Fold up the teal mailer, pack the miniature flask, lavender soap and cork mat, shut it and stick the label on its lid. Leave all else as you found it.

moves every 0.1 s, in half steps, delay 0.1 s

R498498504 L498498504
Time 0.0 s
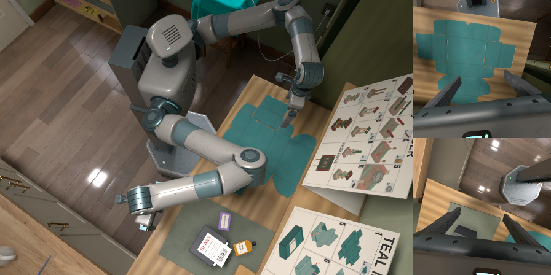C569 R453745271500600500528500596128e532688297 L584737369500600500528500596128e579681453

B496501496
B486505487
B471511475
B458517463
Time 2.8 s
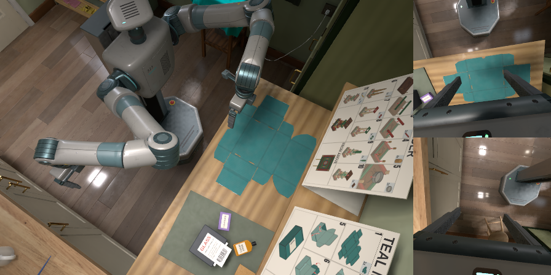C569 R381743308500600500553500585128e464686312 L533734367500600500553500585128e551680449

R500432504e503442504 L500430504e498442496
R500428504e503442504 L500428504e497440496
R500434504e506446503 L500436504e498444496
R500440504e506448501 L500442504e500446496
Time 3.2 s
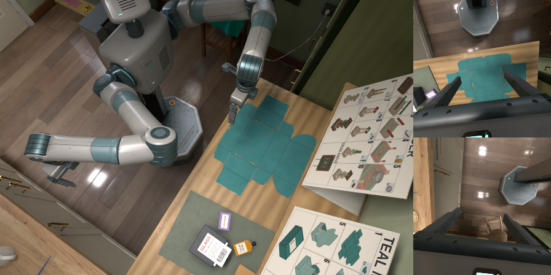C569 R381733308500600500553500585128e464677312 L533724367500600500553500585128e551671449

R500440502e506446501 L500440504e500444496
R500438502e506444501 L500438502e500442496
R498436504e506444501 L500436504e500442496
R498438504e504444502 L498438504e500442496
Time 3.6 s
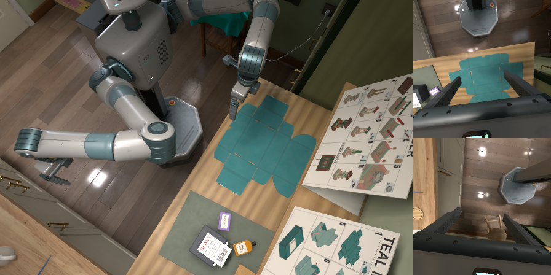C569 R381723308500600500553500585128e464668312 L533714367500600500553500585128e551661449

R498438504e506446503 L498438504e500444496
R500440504e506448503 L498440504e500444496
R500438504e506446503 L500438504e498444496
R500440504e506448503 L500442504e500446496
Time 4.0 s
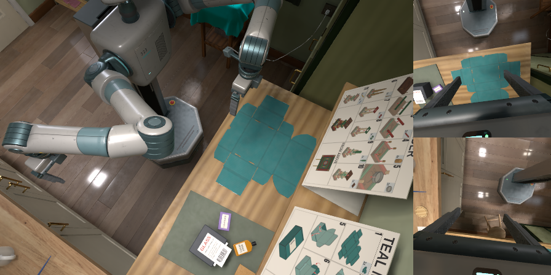C569 R381713308500600500553500585128e464656312 L533704367500600500553500585128e551649449

R500442504e506448503 L500442504e500446496
R500442502e506450501 L500442504e500446496
R500442502e506448501 L500440504e500446496
R500444502e506450501 L500444504e500446496
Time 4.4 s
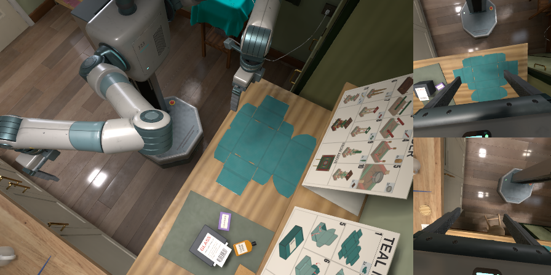C569 R381704308500600500553500585128e464647312 L533695367500600500553500585128e551640449

R498452504e506454499 L500452504e502452496
R498464504e506466499 L500466504e502464496
hold
R500490504
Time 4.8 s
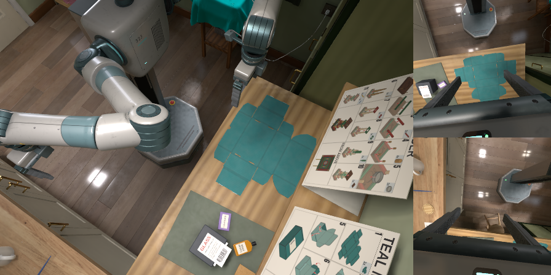C569 R381698308500600500553500585128e464641312 L533689367500600500553500585128e551634449

hold
hold
hold
R500496504500500500492 L500500502500498500493
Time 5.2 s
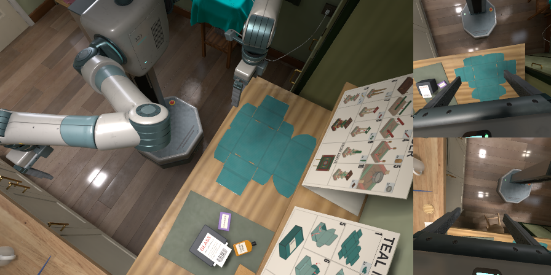C569 R381698308500600500553500585128e464640312 L533689367500600500553500585128e551633449

L506520499498484504500
R500498504500500500492 L517542494495470507488
L527562491493458511500
R500498504500500500492 L531570490492452513493
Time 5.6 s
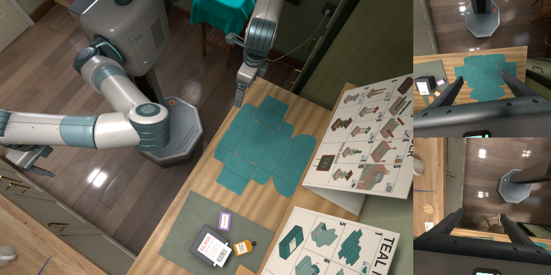C569 R381698308500600500553500585111e464640312 L535692366498600499545502589115e552635449

R500496504 L531572490490450513500
R498496504500500500492 L532572488490450513493
L530570487490450513500
R498498504500500500493 L532570488492450513494e522544515
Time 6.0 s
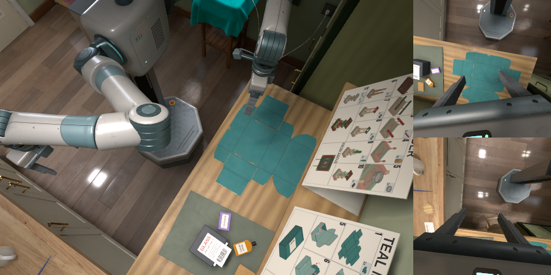C569 R381697308500600501553500585095e464640312 L540704363492599493519508598101e557642452

L532570488492450513500
R500498504498500500491 L534570486493450511493
L534572486491450511500
R500496504498500500492 L534572486491450511493
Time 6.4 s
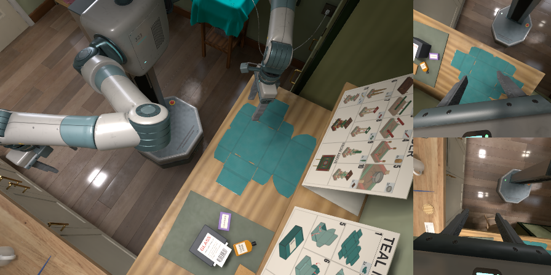C569 R381698308500600500553500585079e464640312 L545716361487598487491512599088e560649455

R500496504500500500500 L532572488490450513500
R500498504500500500492 L532570488492450513494
L534570488492450513500
R498498502500500500493 L534570486490450513493
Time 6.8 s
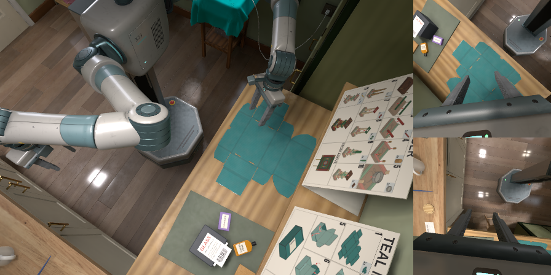C569 R381697308500600500553500585063e464639312 L550727358485597479463515592075e563657458

L534570486491450511500
R498498504500500500491 L534570488491450511493
L536570488493450511500
R500498504500500500492 L536570486492450513493e507544509
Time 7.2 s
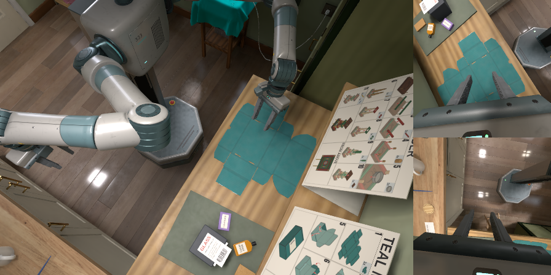C569 R381697308500600500553500585047e464639312 L556739355486595470439515578061e566664460

L536572486490450513500
R500498502500500500492 L536572486490450513494
L536570486491450511500
R498496504500500500493 L536570488492450513493
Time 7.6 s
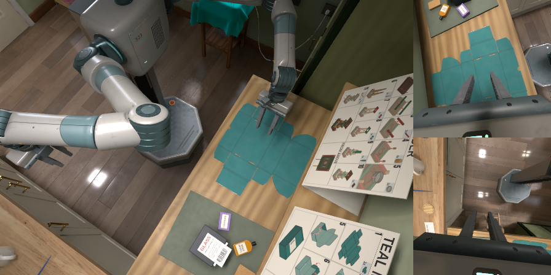C569 R381697308500600500553500585031e464640312 L562752352489592462417513554048e567673462

L538570488493450511500
R498498504500500500491 L538572488492450513493
R500498504 L538570488491450511500
R500498504500500500493 L536570486491450511493
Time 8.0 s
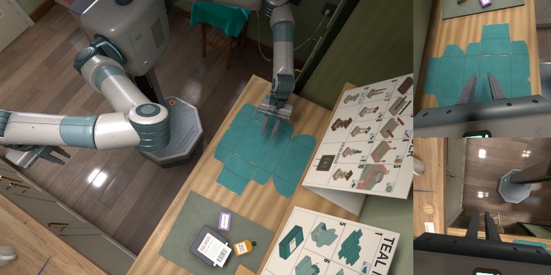C569 R381697308500600501553500585015e464640312 L568763350494590456405508529034e567680462

L538572488491450511500
R500498504498500500493 L533576490493454511500e494548485
L531584492493458509500e490548479
L525590493495466507500
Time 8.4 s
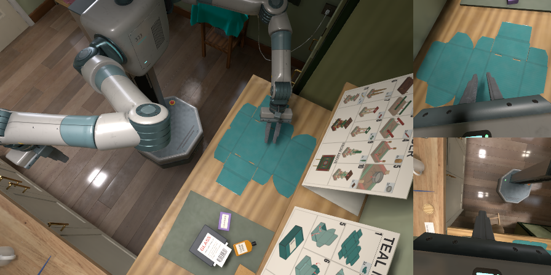C569 R381697308500600500553500585000e464640312 L574776348500588452400502504027e566687460

R498498502500500500500 L515580496495478505500
L506566501498488502497
L502550502498496500500
L497538506
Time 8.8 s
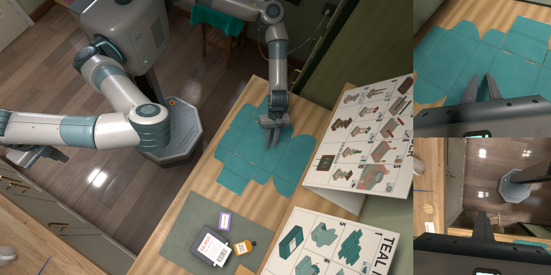C569 R381698308500600500553500585000e464639312 L576787347503587451400500494024e565693458

L481526522
L465526540
L449526558
L439526571
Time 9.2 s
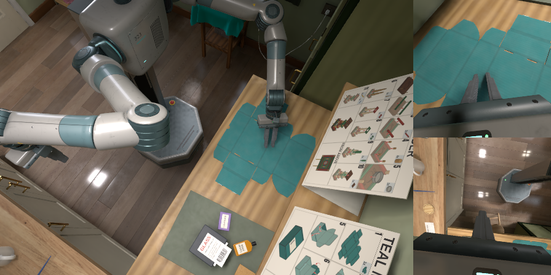C569 R380698308500600500553500585000e464639312 L575788349504585448400501493022e565694460

R502496504 L434526577
L435526575e511498544
L449526558
hold
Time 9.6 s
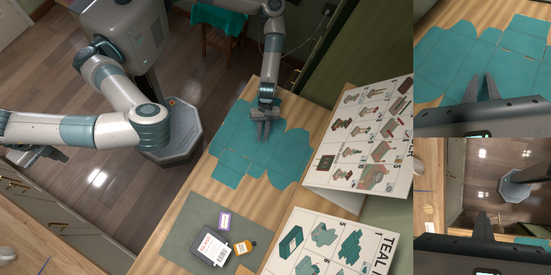C569 R381698308500600500553500585000e464640312 L566788358504585447400501493022e568692470

hold
hold
hold
hold
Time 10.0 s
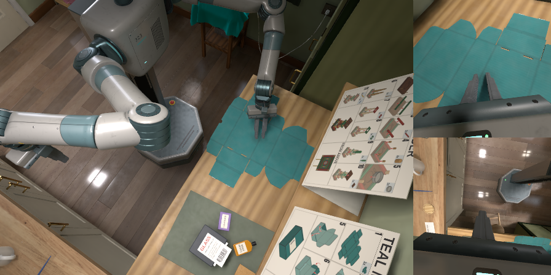C569 R381697308500600500553500585000e464640312 L565788360504585448400501493023e569692471

hold
hold
R499496506
hold
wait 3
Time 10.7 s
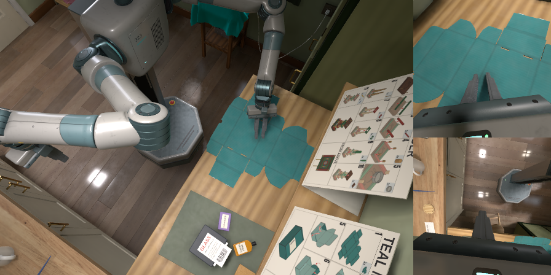C569 R381697308500600500553500585000e464640312 L565788360504585448400501493023e569692471

L479526524
L470526535
L460526544
L458526545
L467526538
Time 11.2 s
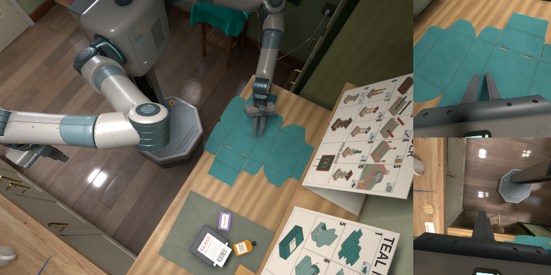C569 R381697308500600500553500585000e464640312 L562788362504585448400501493022e569692473

L476526529
hold
L488526517
hold
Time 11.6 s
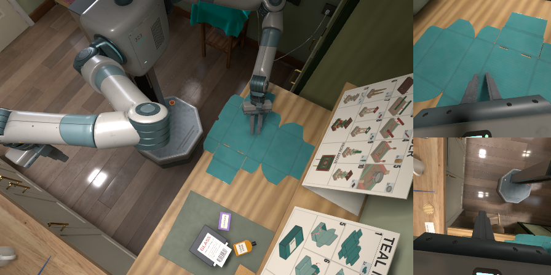C569 R381697308500600500553500585000e464640312 L560788365504585448400501493023e569693476

hold
R502496504
R499496506
R495494509502498502500
R490492513503496504500e505514495
R488486517503492506500e505522491
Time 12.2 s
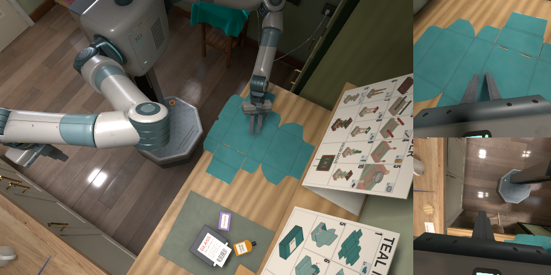C569 R380697309499600501552500585000e464640312 L559788365504585448400501493023e569693476

R485482520505490509500e505528489
R481478526507488511500e504534486
R478476532509488511500e502536484
R478470536510486513500e502542482
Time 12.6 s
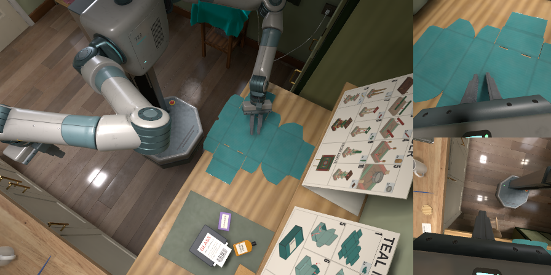C569 R378694312494600503548500588000e464642310 L559788365504585448400501493023e569693476

R477466540512484516500e500546482
R478460546514482518500e500554480
R480454550518480518500e499560478
R485450555520478519500e495566475
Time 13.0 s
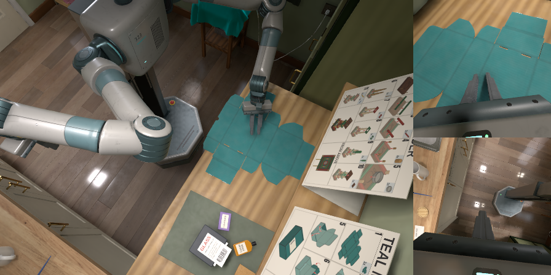C569 R374688319484598510539497592000e463651306 L559788365504585448400501493023e569693476

R491446557522478519500e493568475
R497442560524478519500e491574473
R505440561526478519500e489576474
R514438564528478519500e485582474
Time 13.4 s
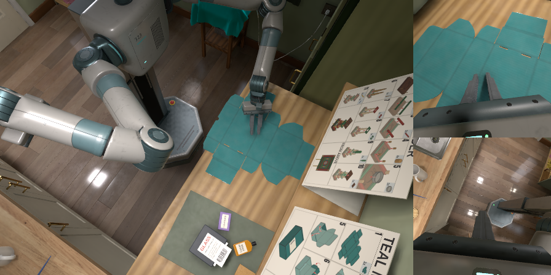C569 R373681326474595518529490595000e462658303 L559788365504585448400501493023e569693476

R525438563530478520500e483590474
R536438565532478520500e479592475
R549442562532478520500e471598474
R561448562534478518500e467598476
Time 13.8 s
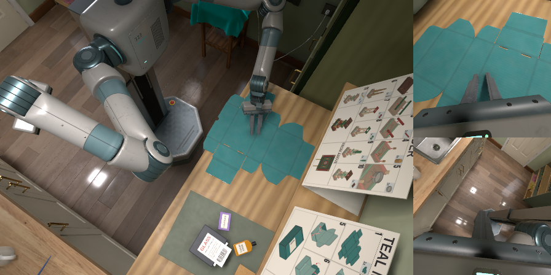C569 R377671336460587528519478596000e459670299 L559788365504585448400501493023e569693476

R573456559534480518500e462600477
R584466555536480516500e458598481
R595478550536482516500e454604482
R603492547536486520500e445606485
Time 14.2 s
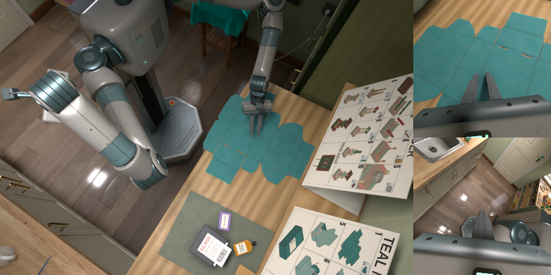C569 R390664345446575539510460591000e452689295 L559788365504585448400501493023e569693476

R608504541531494528500e443614489
R606514537523506541500e436616494
R601522530511520556500e434616500
R601530532498532570500e431614506
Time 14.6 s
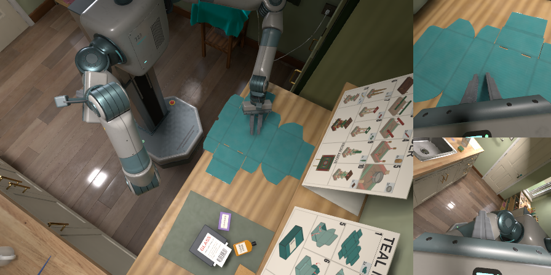C569 R405664350434559547516450585000e445702294 L559788365504585448400501493023e569693476

R610542543482540580500e436606510
R621558569464548580500
R629576598445550568500
R628592622431552550500e524512515
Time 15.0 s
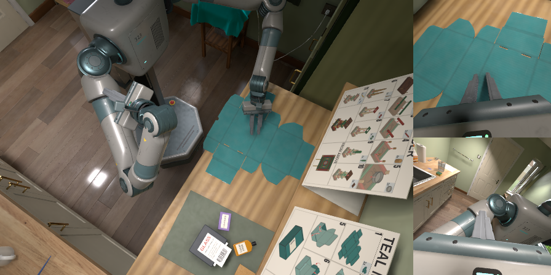C569 R422671357425534557550472582000e435719295 L559788365504585448400501493023e569693476

R625604632423550535500e549486514
R619614631418550524500e559470513
R612624620417550518500e561464513
R606632608418552510500e559460513
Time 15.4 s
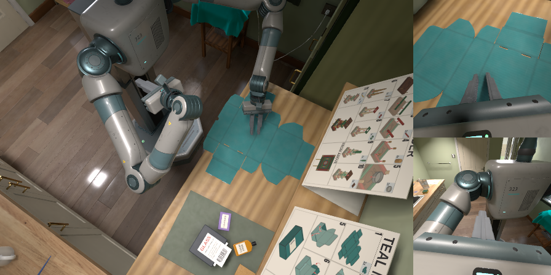C569 R444690379433545559573521565000e444718298 L559788365504585448400501493023e569693476

R597638594421552505500e555458513
R593642580424550499500e553458512
R589642565426548493500e551458512
R585640551431548490500e548456516
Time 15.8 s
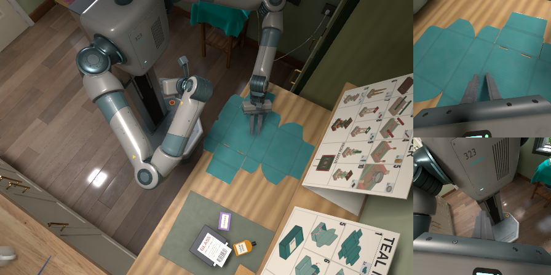C569 R457709391444564553583543536000e450713300 L559788365504585448400501493023e569693476

R580638536433546484500e546456516
R578632524438544480500e544456515
R575626511442540477500e542456515
R572616501447538473500e539456515
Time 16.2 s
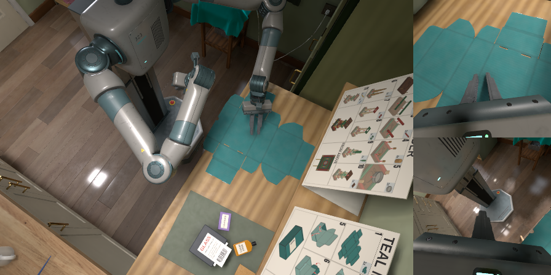C569 R469731397460584537590544499000e458707303 L559788365504585448400501493023e569693476

R569608492451534470500e535456512
R564598486455532468500e533460514
R561588481462528467500e529460514
R559578479466524468500e528464516
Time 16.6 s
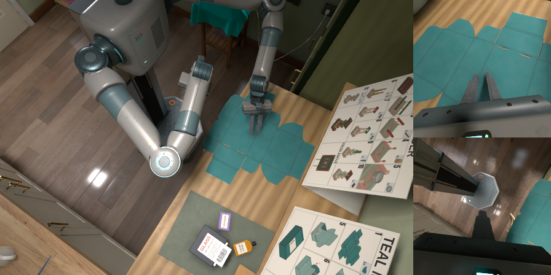C569 R480749395478596518593527473000e465700305 L559788365504585448400501493023e569693476

R555570476470520468500e526464515
R551562476474518469500e523466513
R548552474478516469500e519468512
R543544475479514471500e519468510
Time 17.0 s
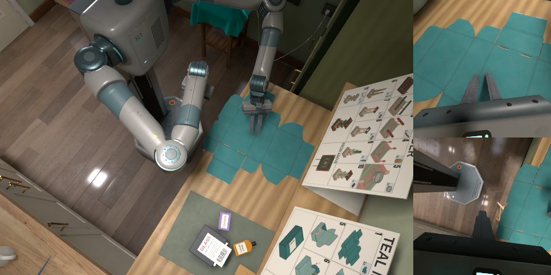C569 R489760392496600503591505460000e469695308 L559788365504585448400501493023e569693476

R539538475483512474500e515472510
R535532478485508476500e515476510
R531528480489506476500e511476509
R526524483490504479500e511476509
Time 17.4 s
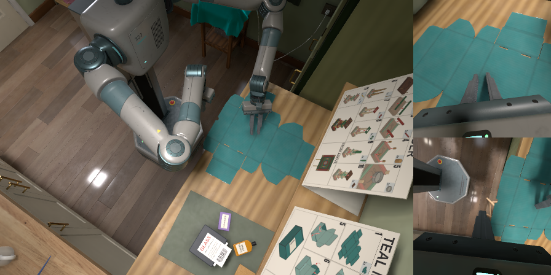C569 R496767387511599493588487454000e473689310 L559788365504585448400501493023e569693476

R524518483492504481500e507480507
R520514486494504485500e507482507
R516512488494504487500e506488503
R513508490495502489500e505490507
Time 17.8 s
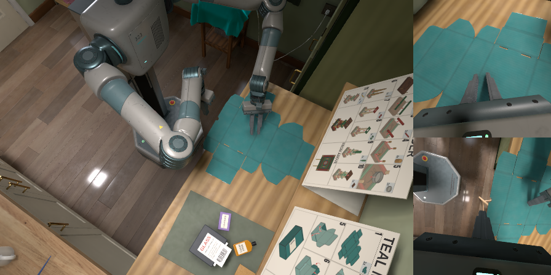C569 R499770385519598489585478453000e474687311 L559788365504585448400501493023e569693476

R511506493497502492500e502492500
R506504497499500494500
R502502498
hold
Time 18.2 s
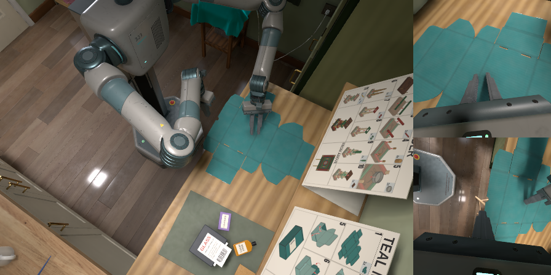C569 R501771384524596487584473453000e475685312 L559788365504585448400501493023e569693476

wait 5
R498500500
hold
hold
R500532498498500500500
R502562498
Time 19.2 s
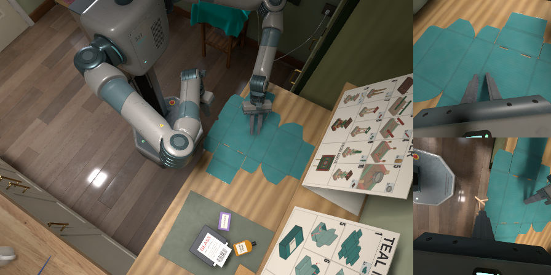C569 R501771384524596487584473453000e475685311 L559788365504585448400501493023e569693476

R502590496
R504596497e493568505
R507598495
R511594491
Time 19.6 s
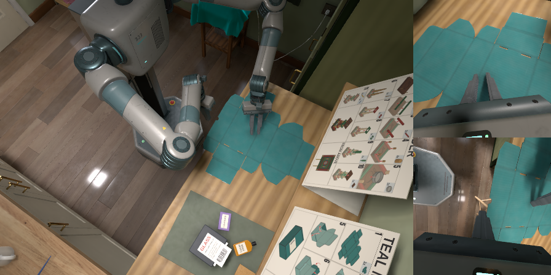C569 R501783383524596486584473453000e474694312 L559788365504585448400501494023e569693476

R524568487
R532536482
R530502484497500494500
R520478488495500489500
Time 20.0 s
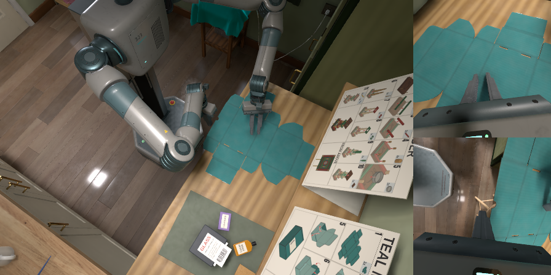C569 R504795381524596486584472453000e473702313 L559788365504585448400501494023e569693476

R517450490496500483500e499470492
R524428487498500480500e492454481
R537418480511500477500
R550422474523502477500
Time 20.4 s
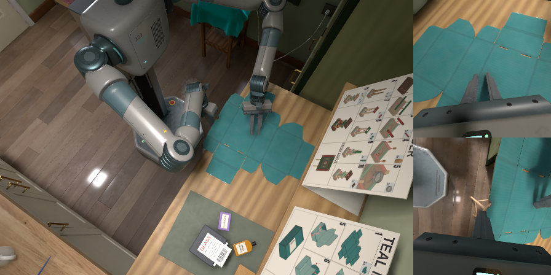C569 R508788379532594485581465454000e471696310 L559788365504585448400501494023e569693476

R563432465535502476500
R572446458541502475500
R578458453543502475500e381488421
R580472451543502475500e387500434
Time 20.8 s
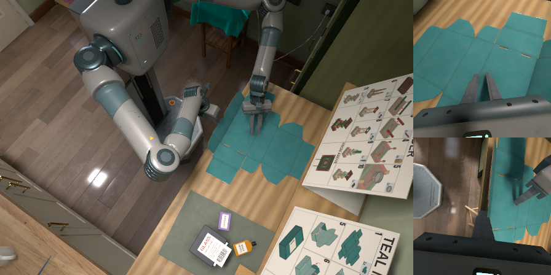C569 R515779376541591499578464448000e460692300 L559788365504585448400501494023e569693476

R581488449539502477500e405514452
R580506451531502478500e431524470
R563526461520502484500
R543544475
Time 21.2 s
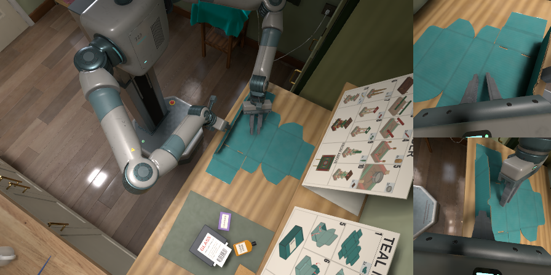C569 R529777368553583520573468440000e443695291 L559788365504585448400501494023e569693476

R524554485
R513558492
R509554495
R505552495
